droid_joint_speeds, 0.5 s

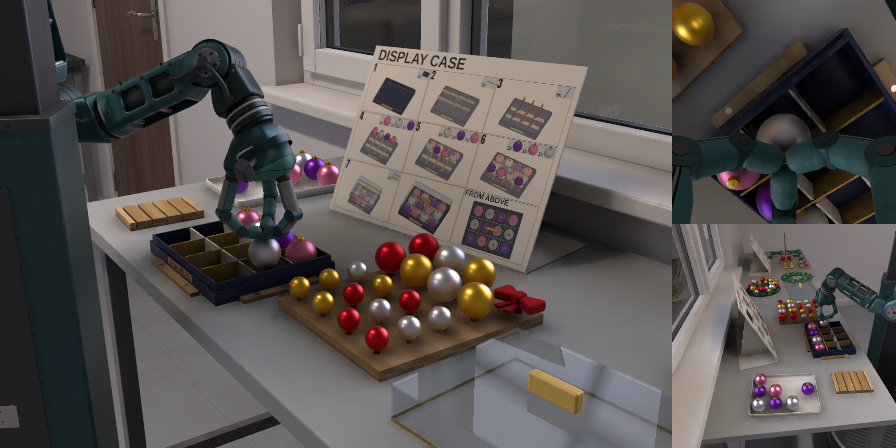R joints 102 1 112 -19 -78 -154, -27 -341 67, -1 1 -100, 64 77 0, 5, tips 0 -11 136, 10 6 136, -9 5 136. Torso joints 713. Base. Camera -1078 -404 449, 94 -3 -33, -4 -100 -3

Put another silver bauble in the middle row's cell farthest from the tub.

[0.03, -0.03, -0.03, 0.04, 0.07, 0.01, 1.00, 0.000, 0.000, 0.000, 0.000, 0.000, 0.000, 0.000, 0.000, 0.000, 0.000, 0.000, 0.000, 0.000]
